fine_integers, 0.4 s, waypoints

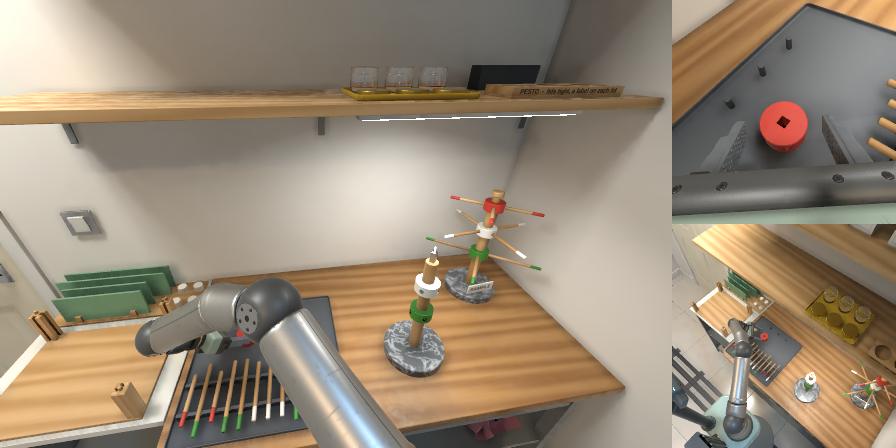R 578 336 62, 49 -59 -64, -77 -64 0, 78. Base. Head -9 30. Camera 22 137 725, 85 -13 -51, -15 -99 0
57822,33583,6220,23187,-10810,10839,7762,0,0,0,-1514,5317

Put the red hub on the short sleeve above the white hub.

59619,31613,2611,23184,-10820,10831,7762,1,-15,0,-1506,5322
